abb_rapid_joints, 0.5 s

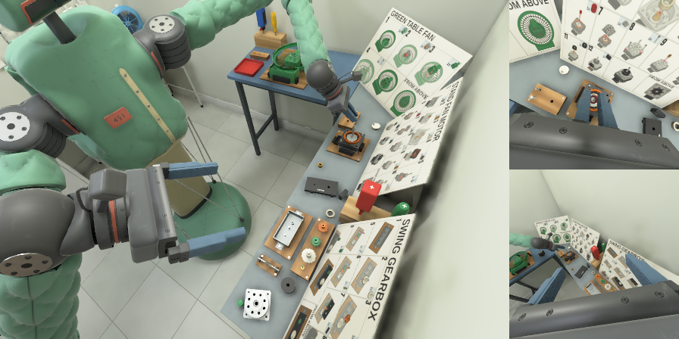R joints 59 34 -27 123 -100 78 6, 695 -62 524, 38 80 -48, 90 -43 0, 110. L joints 74 88 -90 130 -139 66 78, 629 529 157, 55 24 -80, 39 -92 -1, 14. Torso joints 707. Camera 880 -113 824, -49 32 -81, 73 65 -18
T_ROB_R: MoveAbsJ [58.8,33.8,-27.0,123.0,-99.8,78.4,5.6], vmax, fine, tool0;
T_ROB_R: g_MoveTo 110.0;
T_ROB_L: MoveAbsJ [74.0,87.8,-90.4,129.6,-138.6,66.3,77.8], vmax, fine, tool0;
T_ROB_L: g_MoveTo 13.7;
Set_torso [706.8];

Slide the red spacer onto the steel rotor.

T_ROB_R: MoveAbsJ [58.7,33.8,-27.0,123.0,-99.8,78.4,5.6], vmax, fine, tool0;
T_ROB_L: MoveAbsJ [76.3,86.9,-93.4,130.2,-139.5,66.9,79.3], vmax, fine, tool0;
T_ROB_L: g_MoveTo 9.2;
